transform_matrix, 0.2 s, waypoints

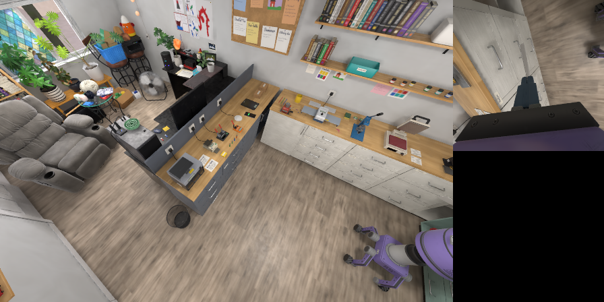R 497 4 151, 44 1 -90, -90 0 -44, 0. Base. Camera -1112 1327 1501, 43 36 -83, 65 -76 0
matrix: 0.002 -0.898 0.440 0.497 -1.000 0.004 0.011 0.004 -0.012 -0.440 -0.898 0.151; gripper: 0.000
base: 0.000 0.000 0.000

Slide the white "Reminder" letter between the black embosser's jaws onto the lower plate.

matrix: 0.002 -0.898 0.440 0.497 -1.000 0.003 0.010 0.005 -0.010 -0.440 -0.898 0.151
base: 0.027 -0.016 0.017
